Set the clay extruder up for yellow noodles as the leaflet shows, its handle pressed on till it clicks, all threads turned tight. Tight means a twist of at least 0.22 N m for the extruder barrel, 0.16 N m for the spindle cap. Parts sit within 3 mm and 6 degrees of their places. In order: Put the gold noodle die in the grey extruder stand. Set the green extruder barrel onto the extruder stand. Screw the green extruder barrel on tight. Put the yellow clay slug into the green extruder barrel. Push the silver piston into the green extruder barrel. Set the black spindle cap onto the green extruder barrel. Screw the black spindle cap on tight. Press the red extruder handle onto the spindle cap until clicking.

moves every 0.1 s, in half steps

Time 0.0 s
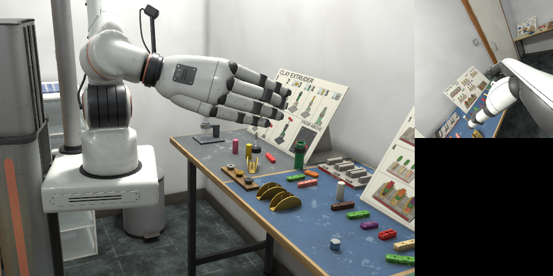C518 R523546460569542559568491427136t521485675i530648677m506649678r482650673l460647646e431481535

hold
hold
Ri501500500m501500500r500485502l500497502
Ri503500500m502500500r501441491l502469509
Rm503500500r502416458l509424494
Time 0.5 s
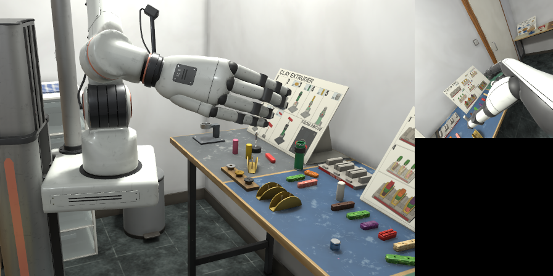C518 R523546460569542559568491427136t521485675i532648677m507649678r483608670l461627654e431481535

Ri503501500r503429424l511414454
Rr501468434l507445436
Rr501494465l501486451
Rl500502478
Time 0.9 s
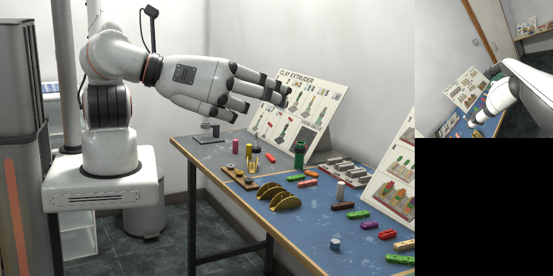C518 R523546460569542559567491427136t521484675i534648677m509649678r485557596l470554594e431481535

Ri500499500r501500497l501501492
R502488500t500506502i500494501m500494500l501500495
R502468500t500511502i500489501m500488500
R514474504492496504500t500511501i500493499m500488500
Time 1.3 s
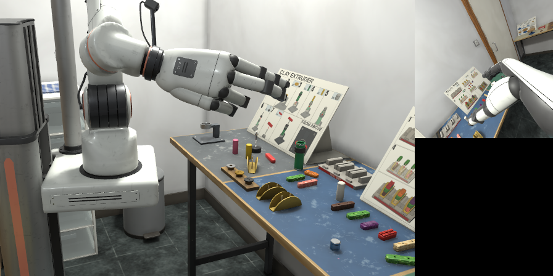C518 R524542460569542559568490427125t522493677i534637680m509640678r486557593l470555585e430482536

R532502511480492507500t500511500m500488500
R547528516472490509500t500509499i500494498m500488500
R553540518470488511500t500511500i500489500m500488500
R553544520468488511500t500512500i500488500m500488500
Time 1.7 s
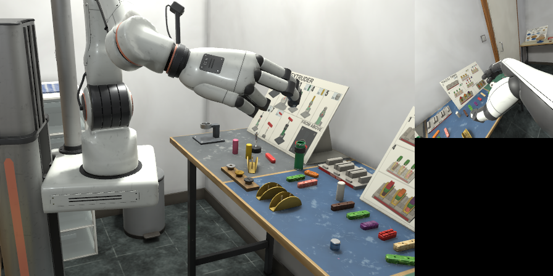C518 R534549464560559554575482437099t522505677i534627678m509625678r486557593l470555585e429481534

R551546520468488509500t500512500i500487500m500488500
R547544522468488509500t500510500i500488500m500488500
R543540522470490507500t500510500i500488500m500488500
R539534521474490505500t500510500i500488500m500488500
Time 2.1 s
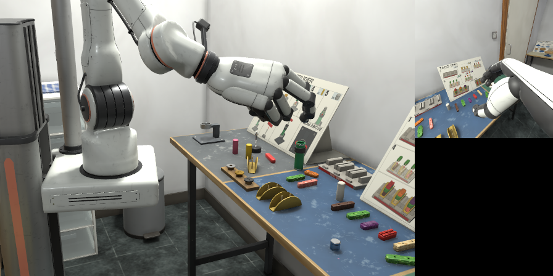C518 R544559468550574544583474450070t522519677i534611678m509610678r486557593l470555585e428481529

R531530517478492505500t500510500i500488500m500488500
R525522515482494503500t500509500i500495500m500495500
R520516513486494501500t500509500i500495500m500496500
R512510508492496500500t500503499m500497499
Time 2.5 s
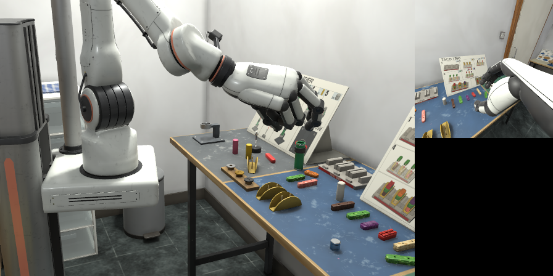C518 R549564470545581537586471458050t522530677i534602678m509601678r486557593l470555585e429481527

R504504504t501514497i499490498m500490497r500501497l501501497
Rt500502500i500499500m501500500r500500501l501500500
Rt500508499i500496499m500497499r500500499l501500499
R500500500t499495502i501504501m500505502r500500502l500499502
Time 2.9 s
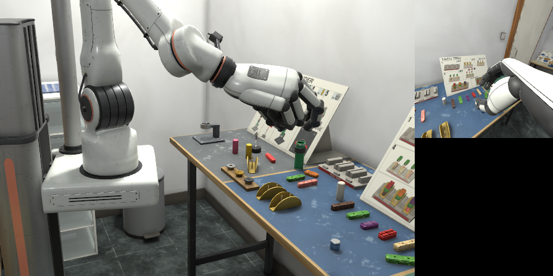C518 R549564471546581537586470459038t522537676i533597677m509597677r486557593l470556584e429481527

Rl500500501 B499503500
B496510500
B491520500
B486531500
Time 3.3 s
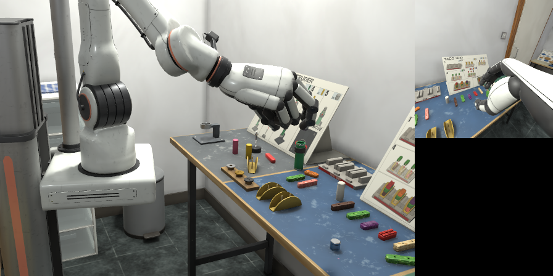C518 R546565476546581537586470459046t521533677i534600678m509600678r486557594l470555585e427480530

B483539500
B480546500
B477552500
B475557500
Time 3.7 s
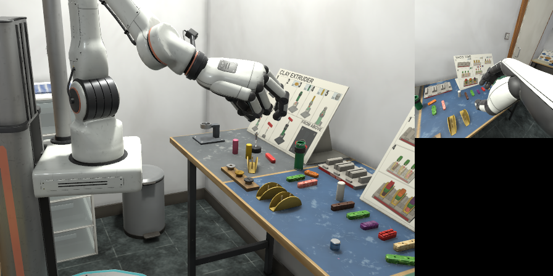C518 R535564492546581537586470459046t521533677i534600678m509600678r486557594l470555585e415480548

B474559500
B474560500
B474560500
B476557500
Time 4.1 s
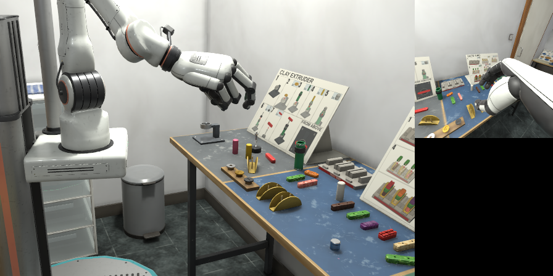C518 R517564520546581537586470459046t521533677i534600678m509600678r486557594l470555585e399481573

B477552500
B480546500
B483539500
B487530500
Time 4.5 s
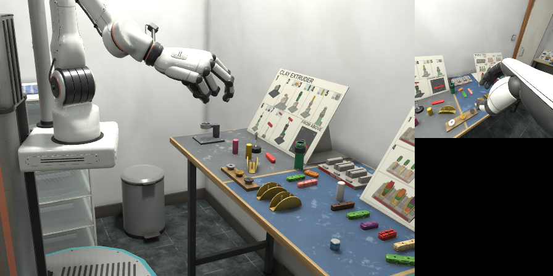C518 R505564538546581537586470459046t521533677i534600678m509600678r486557594l470555585e386481592

B491520500
B496510500
hold
hold
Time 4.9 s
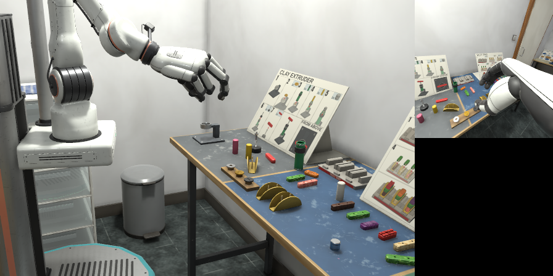C518 R503564541546581537586470458046t521533677i534600678m509600678r486557594l470555585e383481597

hold
hold
R502500502
R512510506496496502500
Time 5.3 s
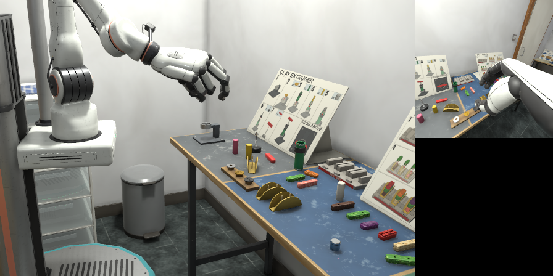C518 R504565541546581537586470459046t521533677i534600678m509600678r486557594l470555585e383480597

R522522511492492504500
R531532515488486506500
R535540515486482509500
R533550517483480515500
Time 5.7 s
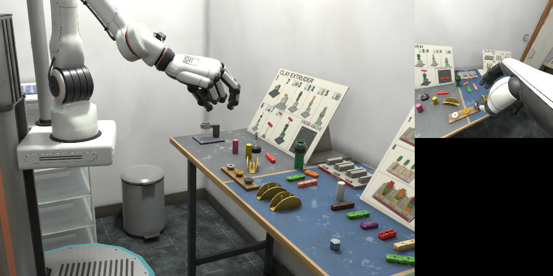C518 R510573544536587534592473472046t521533677i534600678m509600678r486557594l470555585e389480590

R531554519481478517500
R531556517479478519500
R529554515477480519500
R529552515477478517500
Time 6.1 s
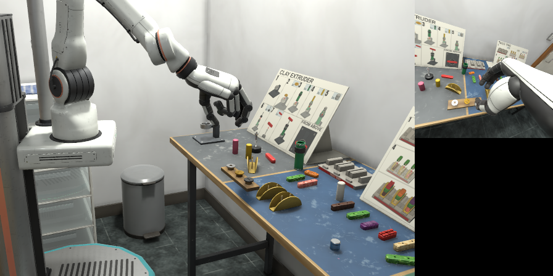C518 R516586547516596524599485492046t521533677i534600678m509600678r486557594l470555585e398481583

R532550513477478515500
R534550511478480513500
R534548511476480511500
R532544511478480509500
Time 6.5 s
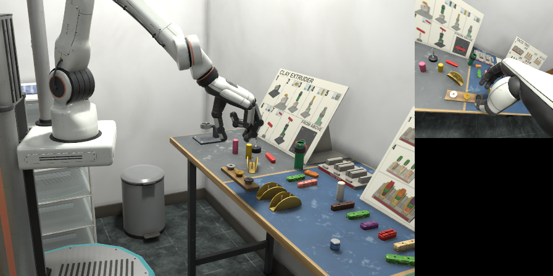C518 R523598549503600508599497510046t521533677i534600678m509600678r486557594l470555585e410483578

R528542509482484505500
R516542507488490502500
R506540504494496500500
R500532502
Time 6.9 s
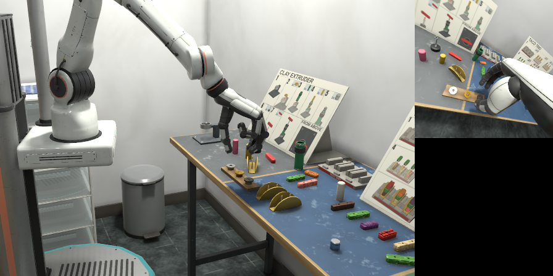C518 R527608550499600500599501517046t521533677i534600678m509600678r486557594l470555585e417486576

R498522500
R498510500
R498502500
hold
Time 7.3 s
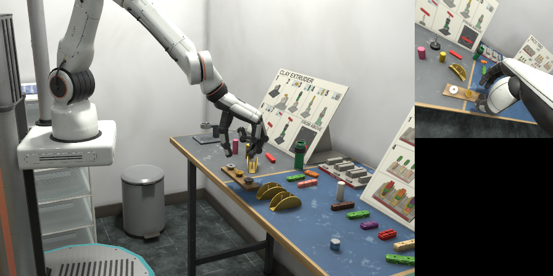C518 R527610549500600500599500517046t521533677i534600678m509600678r486557594l470555585e419487575

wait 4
R498496502
hold
hold
hold
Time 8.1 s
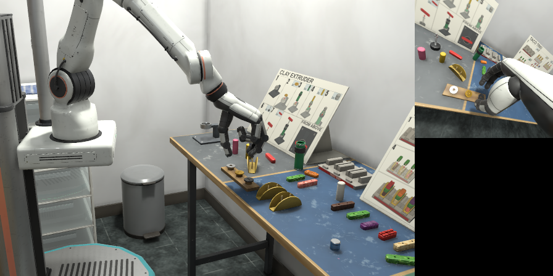C518 R527610550500600500599500517046t521533677i534600678m509600678r486557594l470555585e419486576

R498516506
R498532512
R497546518
R499552522
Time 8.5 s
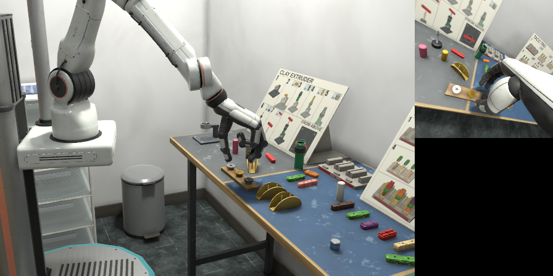C518 R527615551500600500599500517046t521533677i534600678m509600678r486557594l470555585e421488575

R499552518
R498544512
R498530506
R498520500
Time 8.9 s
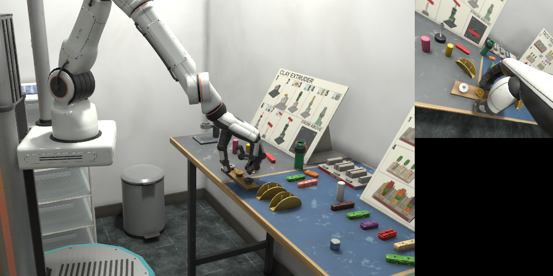C518 R526626555500600500599500517046t521533677i534600678m509600678r486557594l470555585e427490574

R498508500
hold
hold
hold
Rt500505500i500497500m500497500
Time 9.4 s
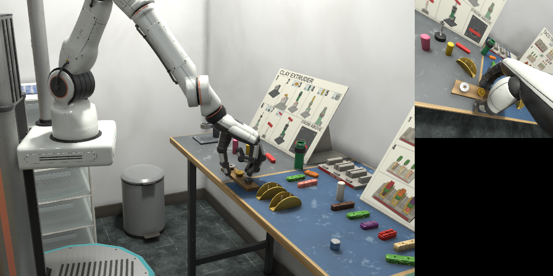C518 R526628555500600500599500517046t521533677i534600678m509600678r486557594l470555585e427491573

Rt500507500i500495500m500495500
Rm500495500
Rt500506500i500495500m500495500
Rt500505500i500495500m500495500
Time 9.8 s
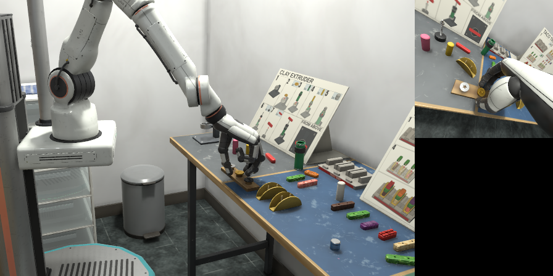C518 R526628555500600500599500517033t521540677i534595678m509595678r486557594l470555585e427491573

Rt500505500i500495500m500495500
Rt500505500i500495500m500495500
Rt500505500i500495500m500495500
Rt500501500i500498500m500494500
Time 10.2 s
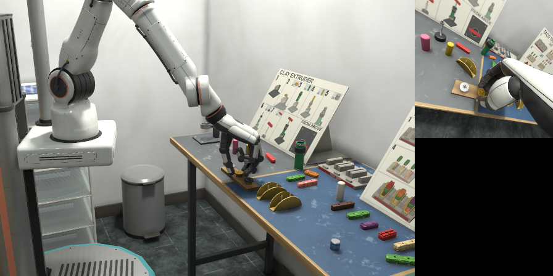C518 R526628555500600500599500517023t521545677i534589678m509589678r486557594l470555585e427491573

Rt500504498m500498499r500500499l500500499
Rt500508497i499498499m500498498r500500496l501500496
Rt501508498m500500498
Rt500506499i499497499m500497499r500500496l501501496
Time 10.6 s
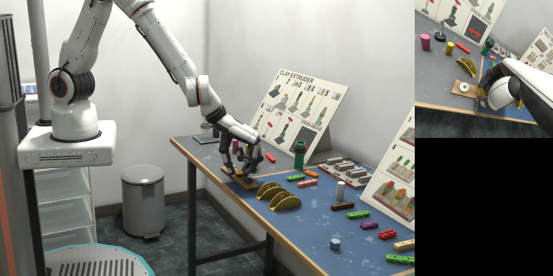C518 R526628555500600500599500517022t521546676i534589678m509589678r486557590l470556582e427491573

R500494500r500500496l501501496
R500490500r500501496l500501497
R498484500l500501497
R498480500r499502498
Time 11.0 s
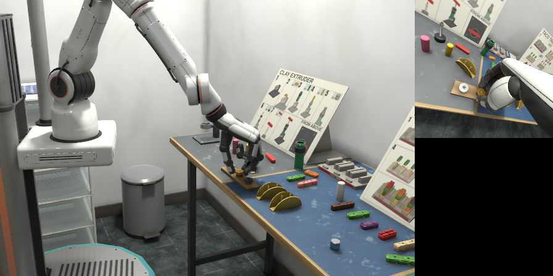C518 R527626555500600500599500517022t521546677i534589678m509588678r486557586l470557578e426490574

R498476500r499502498
R498474500t501506499
R498472500l500500499
R500470500t501507498r500501499
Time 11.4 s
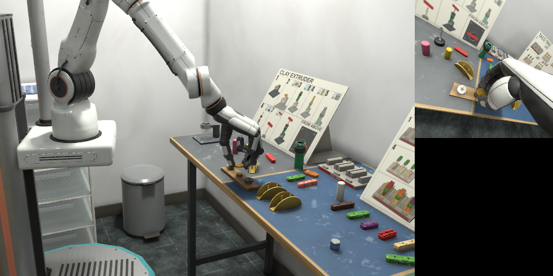C518 R526620555500600500599500517021t521546677i534589678m509588678r486559584l469558576e423488575

R498482500
R498492500r500501499
Ri500496499r500500499l501501499
hold
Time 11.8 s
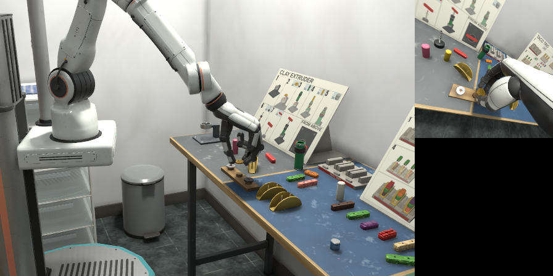C518 R527618555500600500599500517021t522546677i534589678m509588678r486560583l469558576e422488576

R498496502r500500499
R498480502
R500462506500496500500m500496498r500501499l500500499
R499460530498486500500
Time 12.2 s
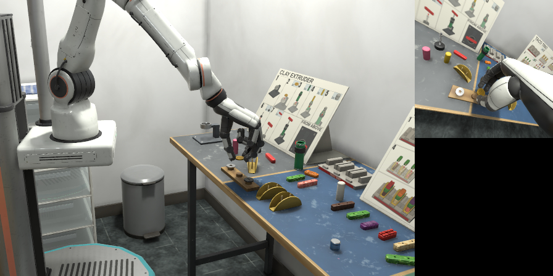C518 R527615555500600500599500517021t522546677i534589678m509588678r486560583l469558575e420487577

R494470558498476502500
R491478576500470502500
R489480584500466502500
R485482586500464502500t500502500r500500499
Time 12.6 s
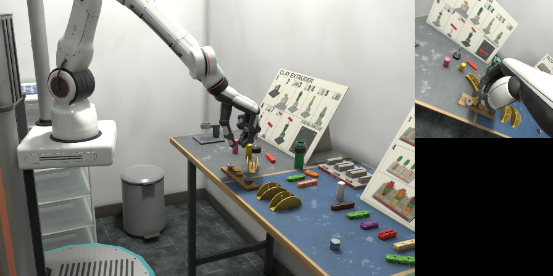C518 R525608570500600498592501539012t522552675i534585677m509585676r486560582l469558574e416485581

R483482583502464500500t499496502i500501501m500501502r500497512l501497510
R479484583504464500500t499499502i500498501m500498502
R477484581504464500500t499501501i500497501m500497501
R475484579502464500500t500505500i500495500m500495500
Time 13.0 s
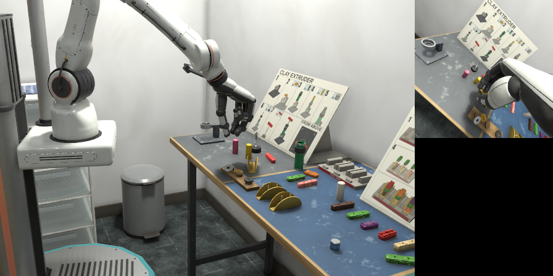C518 R521605589500600498578501563011t521551677i534584678m509583678r486557594l470555584e414484584

R475484573502468500500t500506500i500494500m500494500
R482492545504480502500t500505500i500494500m500495500
R494498514504494502500t500505500i500494500m500494500
Rt500502500m500498500
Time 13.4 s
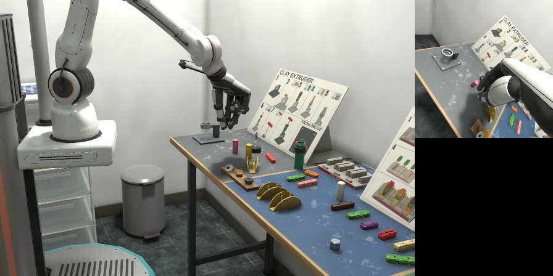C518 R518603599500600498567501574000t522557677i534577678m509577678r486557594l470555584e413483586

Rt500504499i499497499m500498499r500500499l500500499
R498498500500500500500t500507498i499497499m500497498r500500497l501500497
Rt500501499i500505501m500495496
Rt499479504i501525505m498485482r500500498l501501498
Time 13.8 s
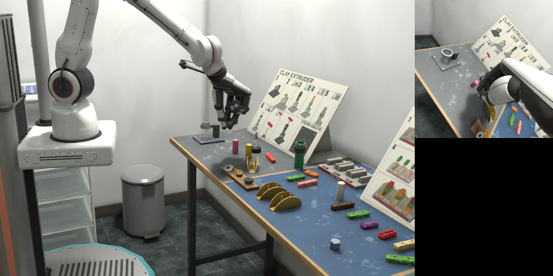C518 R518603599500600499567501574000t522560676i533576678m509574677r486557591l470555582e413484586

Rt499463505i496548504m498481458r499500500l500501500
Rt496443501i493555500m498489443r500500502l500500502
Rt502454498i489544495m501502450r500500503
Rt502465495i492527493m502505475l500500502
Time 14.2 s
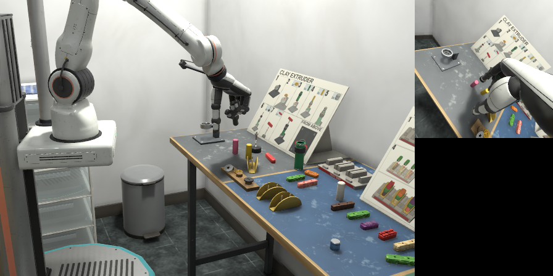C518 R518603599500600499567501574058t519514681i529629682m507556624r486557592l470556583e413484586

Rt502479496i495513496m502502492l500500502
Rt500487497m501501497
hold
hold
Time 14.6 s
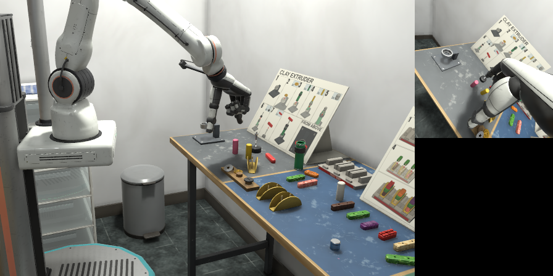C518 R518603599500600499567501574098t521484675i522646677m509561606r486557594l470556585e413484586

R505500482500502500500t500502501i499498501
R511500460500504500500t500507501i499492501
R516500443502508500500t500511501i500489501
R520502431502510500500t500514501i500488500
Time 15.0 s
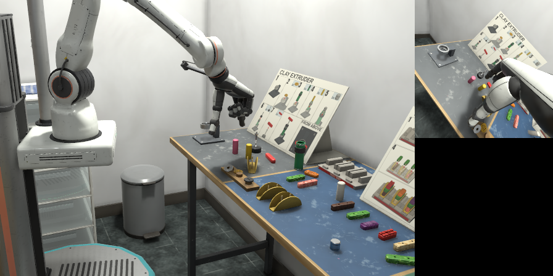C518 R520603591500600499570501571089t522490676i521638678m509561606r486557594l470556585e415484584

R525502421500510500500i500488500
R527504413500510500500i500488500
R527510413500510500500t500503498i500487500
R525520417500510498500t500508500i500488500
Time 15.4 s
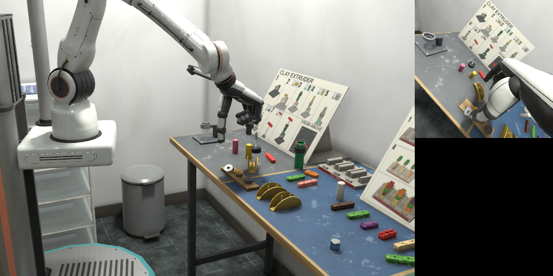C518 R526605573500600501575500566070t522501677i522622678m509561606r486557594l470556585e422488578

R518532433498508498500t500512500i500488495
R514542450498506500500t500512500i500488487
R511544468t500511500i502488480
R507540478t500509498i502489484
